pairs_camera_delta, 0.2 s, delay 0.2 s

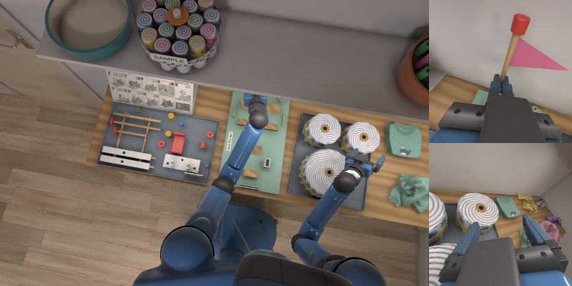R 653 53 1123, 72 -45 53, 67 26 -69, 94. L 173 -262 1187, 0 -77 64, 100 0 0, 7. Base. Camera 1312, 0 -22 -98

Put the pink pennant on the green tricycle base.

R: position x=+7 y=+1 z=+3 rotation rx=+0.0 ry=-0.4 rz=+0.1 | L: position x=+7 y=+1 z=-1 rotation rx=+0.0 ry=-0.4 rz=+0.0 grip=-7 | base forward=+3 left=-89 turn_left=-0.1
